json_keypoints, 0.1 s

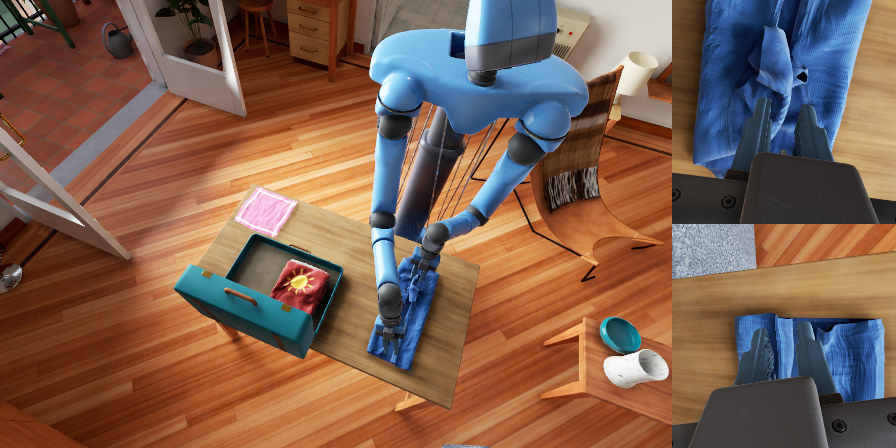R 689 -62 79, 52 24 -82, 0 -96 -28, 22. L 403 -4 88, 34 -6 -94, -17 -99 0, 22. Base. Camera 998 -238 1310, -52 -8 -85, -22 97 4
{"right": {"points": [626.5, -91.1, 177.3, 689.1, -41.6, 85.2, 689.1, -82.3, 73.1]}, "left": {"points": [362.4, 3.0, 200.8, 399.1, -25.0, 88.0, 406.3, 16.7, 87.9]}, "base": [0.0, 0.0, 0.000]}

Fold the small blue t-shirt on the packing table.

{"right": {"points": [609.7, -90.9, 178.4, 669.9, -40.5, 84.9, 672.3, -84.5, 73.7]}, "left": {"points": [359.6, 10.3, 199.8, 394.7, -20.7, 87.0, 405.7, 23.3, 87.4]}, "base": [0.2, -0.1, 0.000]}
